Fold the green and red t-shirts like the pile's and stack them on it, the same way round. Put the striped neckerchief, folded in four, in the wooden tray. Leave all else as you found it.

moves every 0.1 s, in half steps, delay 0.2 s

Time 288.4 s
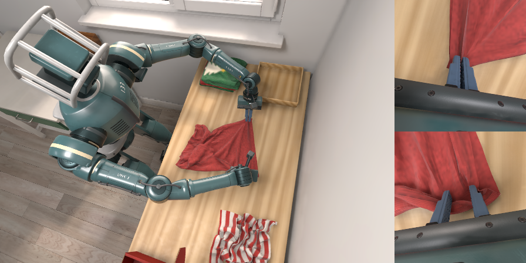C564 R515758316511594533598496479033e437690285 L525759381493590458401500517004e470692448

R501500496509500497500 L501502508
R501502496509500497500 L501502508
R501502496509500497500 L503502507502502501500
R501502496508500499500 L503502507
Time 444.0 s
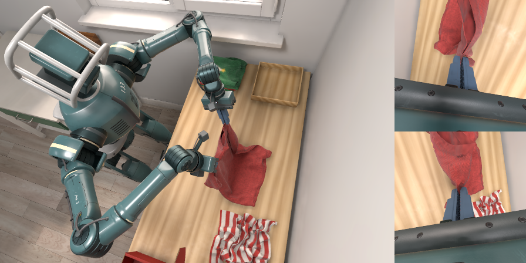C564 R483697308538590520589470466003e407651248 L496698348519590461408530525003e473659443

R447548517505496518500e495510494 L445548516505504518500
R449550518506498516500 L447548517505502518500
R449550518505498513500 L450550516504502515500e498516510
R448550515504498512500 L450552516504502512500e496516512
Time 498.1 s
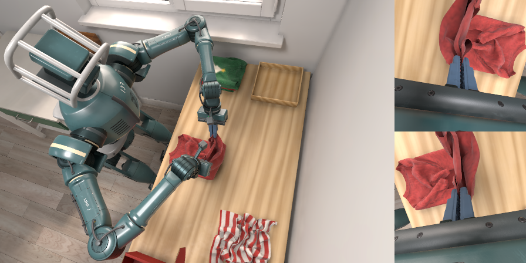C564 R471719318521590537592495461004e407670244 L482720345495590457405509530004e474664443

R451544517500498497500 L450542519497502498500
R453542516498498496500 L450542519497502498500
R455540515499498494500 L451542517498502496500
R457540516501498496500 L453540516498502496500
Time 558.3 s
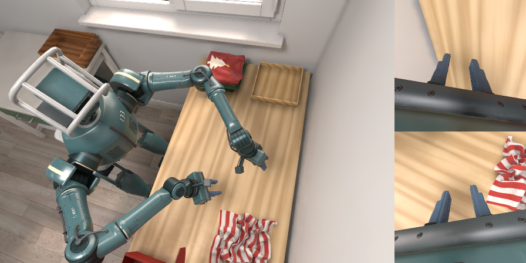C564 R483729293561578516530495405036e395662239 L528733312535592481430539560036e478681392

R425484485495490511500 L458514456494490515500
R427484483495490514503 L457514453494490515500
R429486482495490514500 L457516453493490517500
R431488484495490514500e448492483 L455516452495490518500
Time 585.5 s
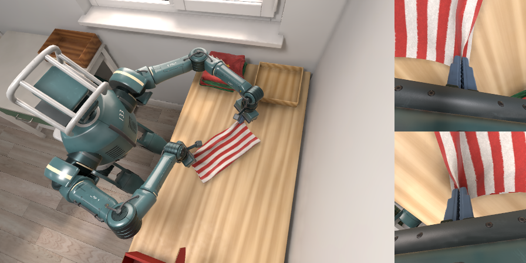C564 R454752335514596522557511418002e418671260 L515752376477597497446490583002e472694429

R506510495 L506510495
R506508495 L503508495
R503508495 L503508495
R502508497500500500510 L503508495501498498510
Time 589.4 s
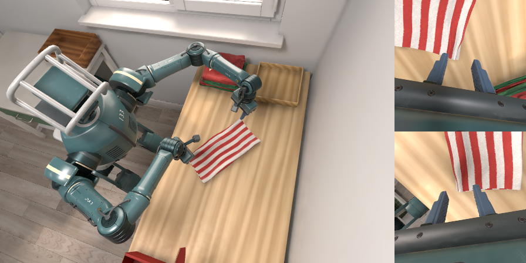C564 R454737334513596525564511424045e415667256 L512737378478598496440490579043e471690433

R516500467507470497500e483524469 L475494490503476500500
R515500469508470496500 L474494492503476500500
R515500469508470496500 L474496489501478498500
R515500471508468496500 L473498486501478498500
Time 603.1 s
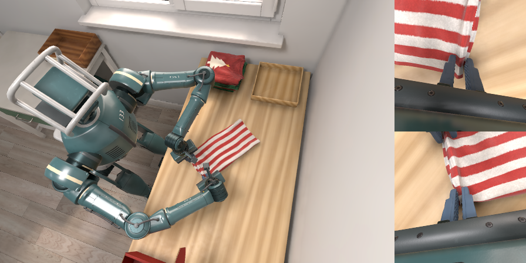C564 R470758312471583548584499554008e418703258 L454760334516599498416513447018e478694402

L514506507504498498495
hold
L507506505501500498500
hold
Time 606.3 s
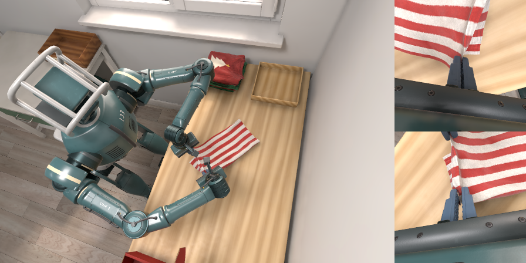C564 R472744313470583548584499554008e419696258 L457746336517599499416514447002e478687406

R497526498 L496518499
R497528498 L494520498
R497528498 L494522498
R495528497 L494522498
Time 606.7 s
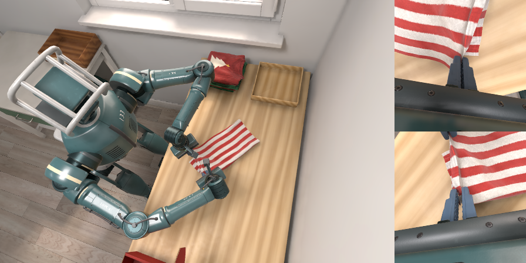C564 R471749313470583548584499554008e419699258 L456749336517599499416514447002e478689405

R497524498 L494518498
R496522499 L496514499
R497516500 L496512499
R498510499 L498508499498500499506
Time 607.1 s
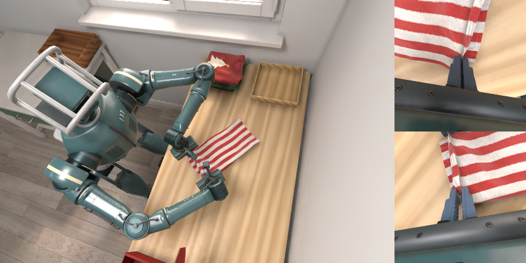C564 R470755313470583548584499554008e418701257 L455754336517599499417514447002e478691404

L500504500497500500500
R500502500 L500500500498500503507
L500498500
L500498500498500503507
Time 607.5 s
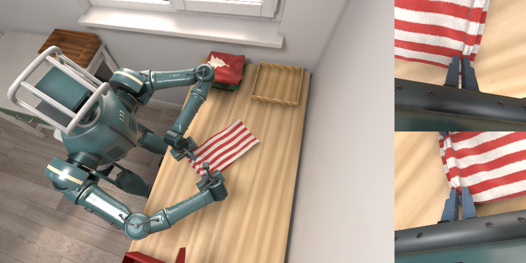C564 R470757312470583548584499554008e418703257 L454755336517598498416513447006e478692404

L500498500498500503500
L500498500498500503507
L500498500
L500498500498500503506
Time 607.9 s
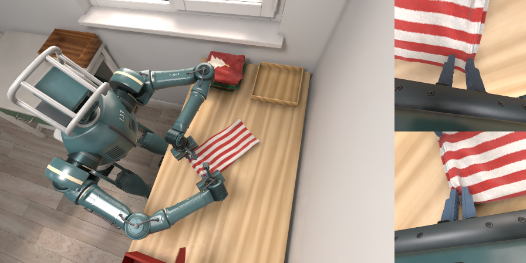C564 R470757313470583548584499554008e418703257 L454755336515599496416510447021e478693406

L502496501498500503500
L503494502497500505505
L503494500497500505500
L503494500497500505506
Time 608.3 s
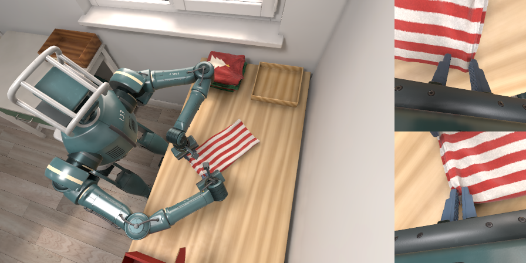C564 R470757313470583548584499554008e418703257 L455754336512599495416508446034e478693407

L504494501498500506500
L503494502498500506506
L503496502498502503500
L503496500498500503500
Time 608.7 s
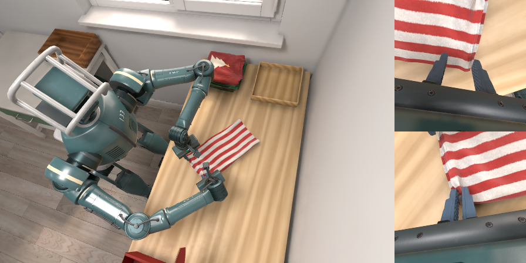C564 R470757313470583548584499554008e418703257 L455753336508599493416503446045e478693410

L501496498498500503500
hold
hold
hold
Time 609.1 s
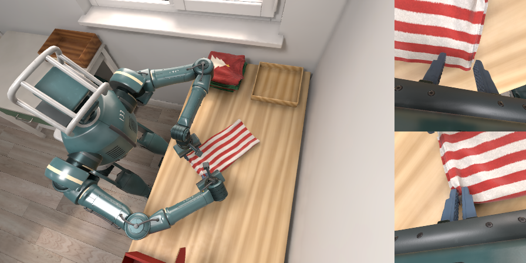C564 R470757313470583548584499554008e418703257 L456752336506599491415500447051e478692412

R500500500505502503500 L503504500500496500500
R500500500508502506500 L506506499502492501497
R500500500510500507500 L505508496502490501500
R499498502508500506500 L505506496503492500500
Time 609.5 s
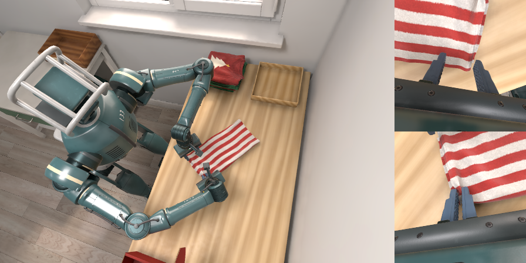C564 R470757312470581550585500553008e418703257 L456752336506599491416500445051e478693412

R500498500508500506500 L504506498503492500500e501498491
R500500500508500506500 L504506498502492501500
R500500500 L504504498500494500500
R500500500502500501500
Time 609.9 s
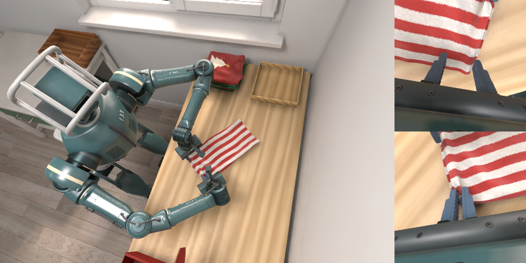C564 R470757312466577555585500553008e418705259 L457754335506600493420501440048e478693410

hold
hold
L500502500
L500514500
L500524500
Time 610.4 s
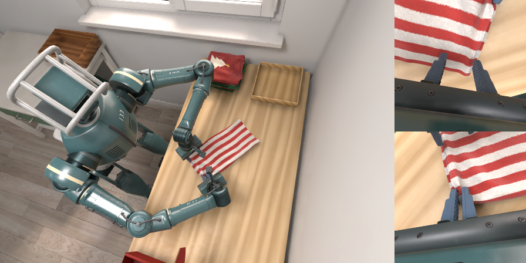C564 R470757312465575556585500553008e418705259 L458754335506600493421501438048e478693410

L500520500
L500510500
L500506500
L500506500
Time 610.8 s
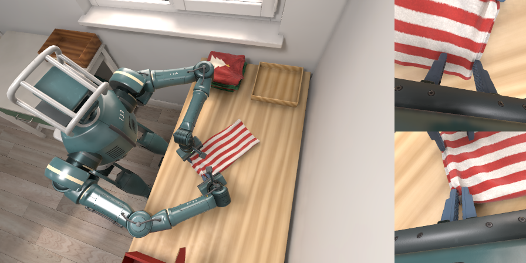C564 R470757312465575556585500553008e418705259 L458758335506600493421501438048e478695410

L500506500
L500506500
L500506500
L500506500500500500497
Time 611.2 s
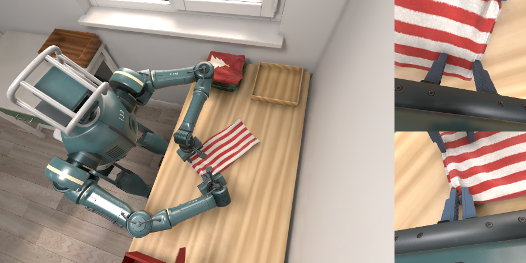C564 R470757312465575556585500553008e418705259 L458759335506600493421501438048e478696410

L502508501
L503508502500500500496
R500502500 L505506503
L504506505502500501497
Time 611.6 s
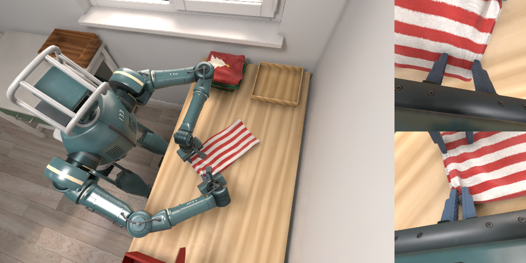C564 R470757312465575556585500553008e418705259 L457760335506600493421500439041e478696410

L505506506
L505506506501500498497
hold
L505504503501498498496
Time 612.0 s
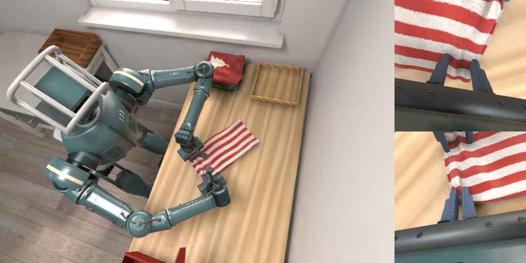C564 R470757312465575556585500553008e418706259 L458760335505600493421499439036e477696411

L505506503
L507506505501500498497
hold
L504506505500500500496
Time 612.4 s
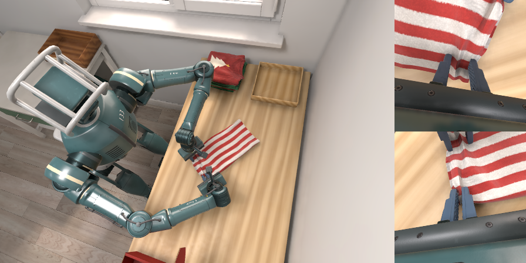C564 R470757312465575556585500553008e418706259 L459760336506600493421500438029e477696411

R500500500 L504504505
L504506505503500500497
L504506505
L504506505501500498496
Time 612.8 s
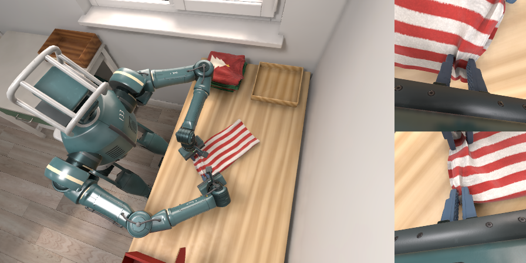C564 R469757312465575556585500553008e418705259 L459760336505600492421500438023e477696413

L507504505
L507506505500500500497
L507506505
L505506506502500501492
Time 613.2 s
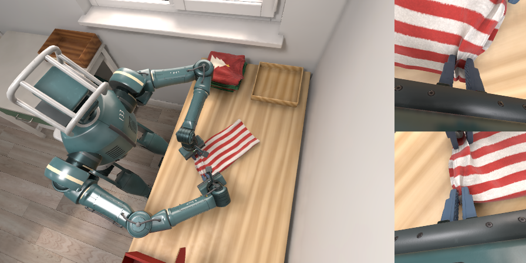C564 R469757312465575556585500553008e418705259 L460760337506600493421500439017e477696413

L505506506503500500492
L507506507
L505506506501498498495
hold
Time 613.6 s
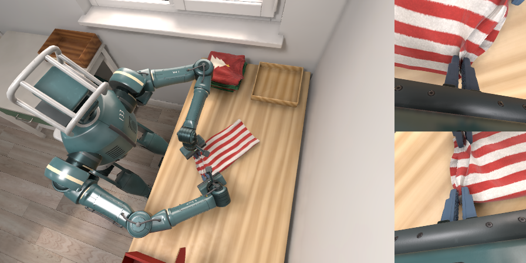C564 R469757313465575556585500553008e418705259 L461760337505600493421500439007e477696414

L500506503500500500500
hold
hold
hold
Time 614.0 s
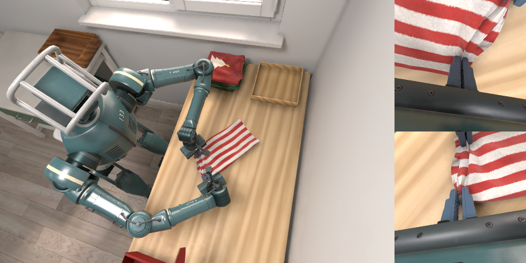C564 R469757313465575556585500553008e418706259 L461760338506600493421500438002e477696414

hold
R503496500 L500500503
R503490500 L500496503
R503482502 L502488501
R503476502 L500480500
R505472503 L500474500
R507470505 L500474500
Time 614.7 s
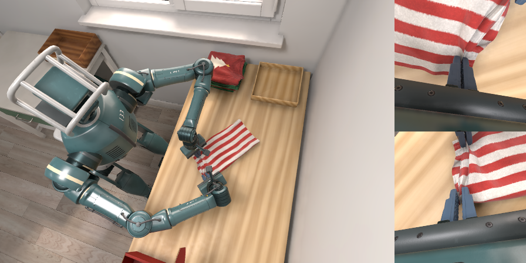C564 R470755313465575556585500553008e418705259 L461759338506600493421500438002e477695415

R507468505 L500472500
R506470502 L500472500
R506474502 L500476500
R505478503 L500480500
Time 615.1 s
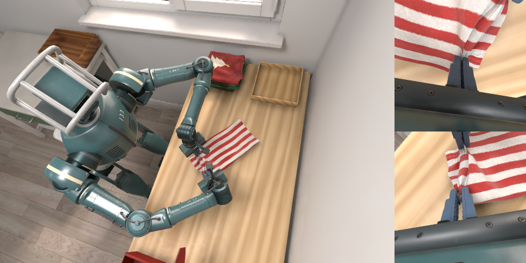C564 R471749314465575556585500553008e419702260 L461753338506600493421500438002e477693415

R503484502 L500486500
R502490501 L500490500
R502494501
R500498500
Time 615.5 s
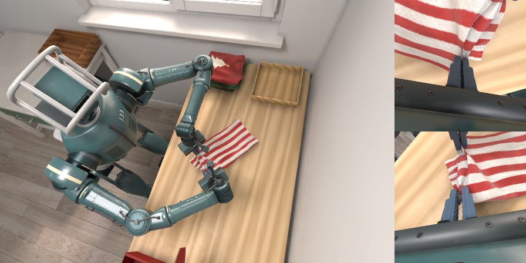C564 R472744314465575556585500553008e420699261 L461748338506600493421500438002e477691415

R500500500
hold
hold
L497500498500500500510
L493498495500500500513
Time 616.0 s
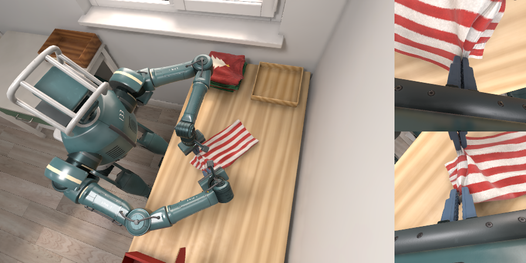C564 R472743314465575556585500553008e420699261 L461748338506600493421500438002e477690415

L492498494
L495498494500500500511
L495498494
L495496494500500500507
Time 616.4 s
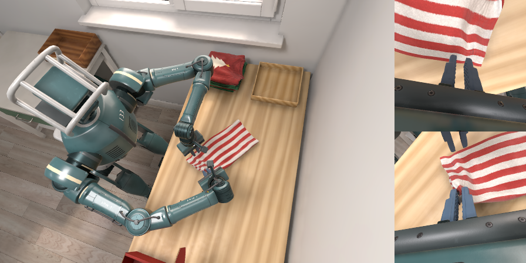C564 R472743314465575556585500553008e420699261 L460748337506600493421500438020e477690414

L493496495
L493498495500500500503
L493500493502500497500
L491500492506500492506
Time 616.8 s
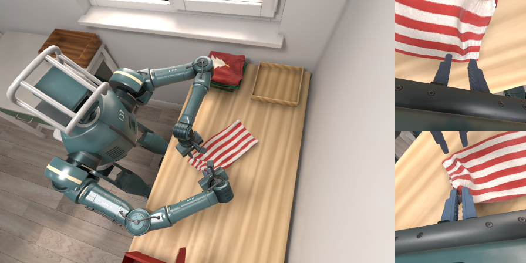C564 R472743314465575556585500553008e420699261 L459747336506600493421500438033e478690412

L488500489511502488500
L486500485513504485508
L487500481513504482500
L488500482514502480506
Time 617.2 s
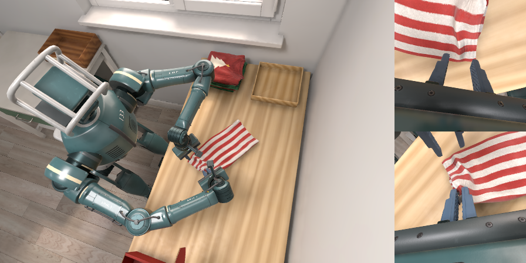C564 R472743314465575556585500553008e420699261 L457747334512599498421509439043e478689406

L490502483516502480500
L493502483518504478503
L496506485515504479500e488484430
L498508486515504479503e484470433
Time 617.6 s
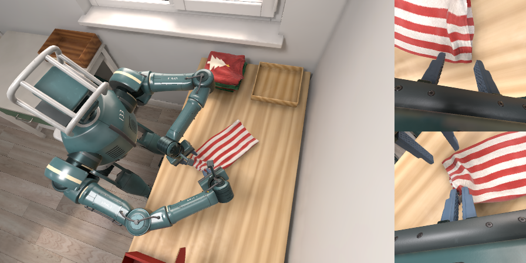C564 R472743314465575556585500553008e420699261 L454747330527596509422527443056e478687392

L500512486515502479500e481466433
L500514486515502479500e476466432
L504516488513504482500e477474442
L504514491510502485503e479482454
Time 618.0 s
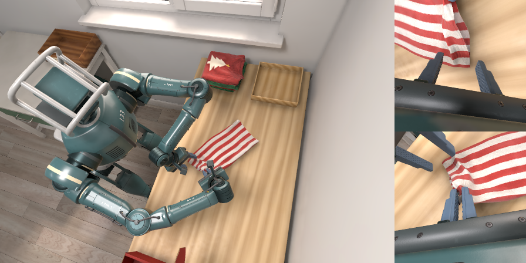C564 R472743314465575556585500553008e420699261 L453749327542589518427545449059e475681377

L505510493506502487500e480488462
L503508495504502491500e487488476
Le492492487
hold
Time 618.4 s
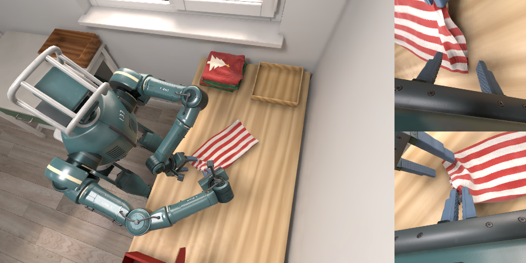C564 R472743314465575556585500553008e420699261 L454752325552582523432556454062e470677366

hold
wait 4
R500498500 L503500500498502499503
R500496500 L508498499498504496509
R500494500 L515496496496506495500
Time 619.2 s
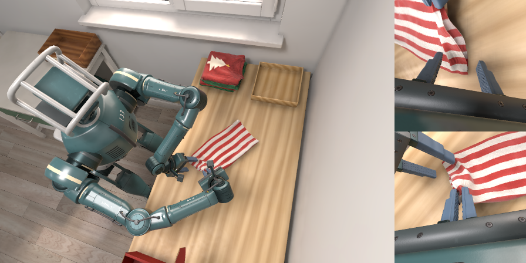C564 R472743314465575556585500553008e420699261 L454752325553582523432557454062e469676365

R500492500 L519496494493510493507
R500490500 L522496493491512492500
R500488500 L525496493491512492505
R500490500 L523496492491510492500
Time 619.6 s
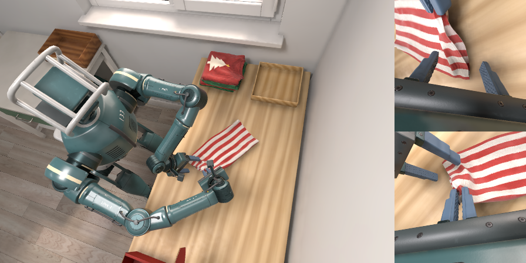C564 R472742314465575556585500553008e420698261 L457752324557580518432558456078e470675366

R500492500 L519496494493508493500
R500494500 L514496498496506495500
L510498500498504496500
L513500502
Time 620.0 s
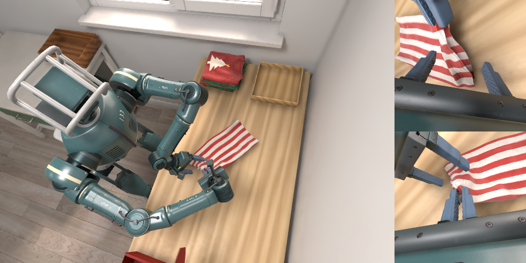C564 R472740314465575556585500553008e420697260 L462751322563577509432560457083e470673369

L517500507498502499503
L520500509
L519500511500500500500
L520500509
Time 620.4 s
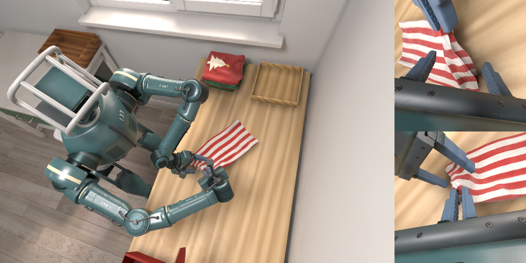C564 R472739314465575556585500553008e420697260 L465751323564576506432560458086e471672371

L520500509
L520500509
L519500511
L519500511
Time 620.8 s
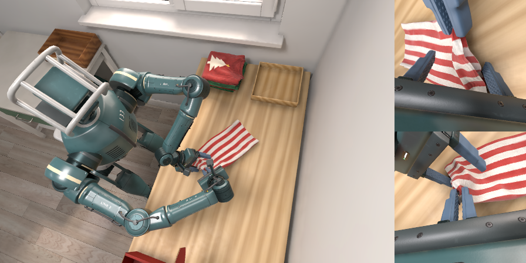C564 R472739314465575556585500553008e420697260 L469751325564576506432560458086e472672375

L519500508
L511500505
hold
L500500500
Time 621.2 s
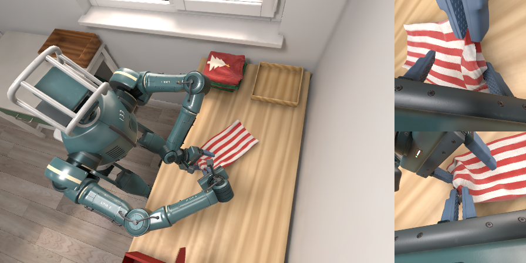C564 R472739314465575556585500553008e420697260 L473751327564576506432560458086e474671379

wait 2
R498500499502500501500 L498498496498502499500
R497498498503500502500 L494498491497504498504
R497500498505500503500 L493498485495504497500
R497500498507500505500 L493496483492506497508
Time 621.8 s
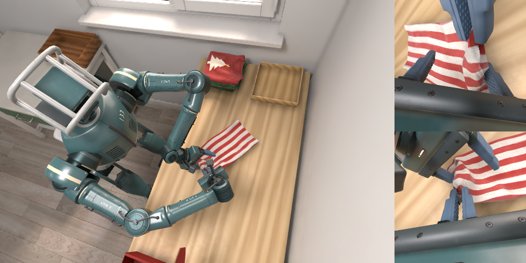C564 R472739314465575556585500553008e420697260 L474751327564576506432560458086e474671379

R498500499507500505500 L494496484491508496500
R498500499505500503500 L500494486490508493512
L509496487490508493500
R500500500 L519496487490508493500
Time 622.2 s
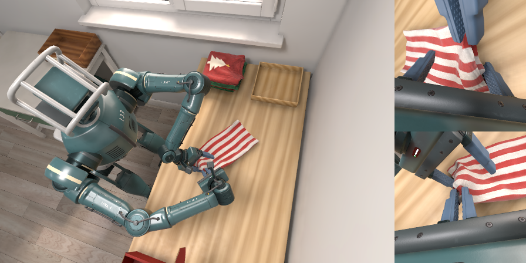C564 R471739314463572559585500553008e420699260 L472750323567575499432560458091e473671378

L521498490493508495500
L521498495495506497500
L520500502
L521500508498500499503e501492516
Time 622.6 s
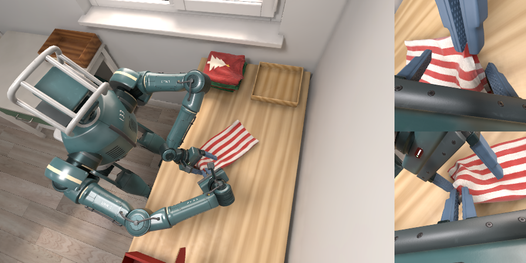C564 R471739314463571560585500553008e420699261 L475749321570571490432560458098e474671380

L518500510
L514500512
L512500511
L509500508
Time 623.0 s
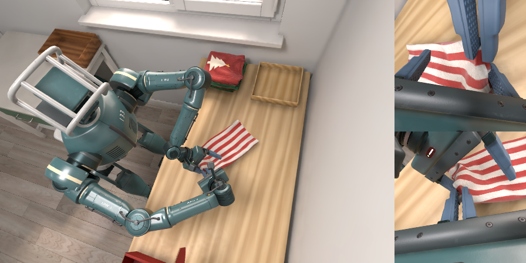C564 R471739314463571560585500553008e420699261 L480749322570570488433560457101e474670383

hold
hold
hold
R498502499 L499500502503498502497
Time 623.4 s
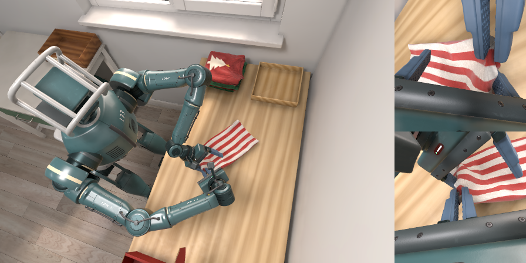C564 R471739314463571560585500553008e420699261 L481749323570570488433560458101e475670385

L498500503505496503500
R497506498 L497500505507494505496
R497508498 L495500507509492504496
R497508498 L494500508511490505500
R497508498502500501500 L492502509513490506497
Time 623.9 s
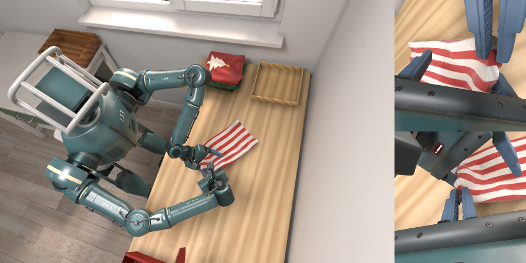C564 R471740313463571560585500553008e420699260 L481749324569572492432560458097e475670385

R495508497 L492502511513488506500
R495508497 L492502511513488506497
R497510498 L490500510510490507500
R497510498 L489500509510490507496
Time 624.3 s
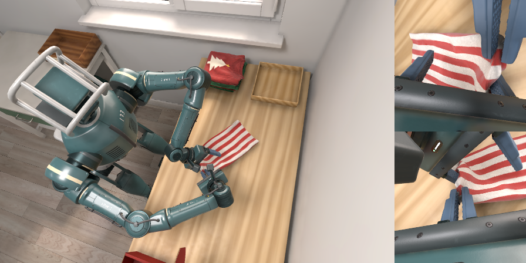C564 R470742313462570560585500553008e419701259 L480750326566575504433561458091e474670382

R497510498 L489502512511492505500
R498510496 L489502512511492505495
R498510496 L489502512508492506500
R497508498 L488502511508492506497
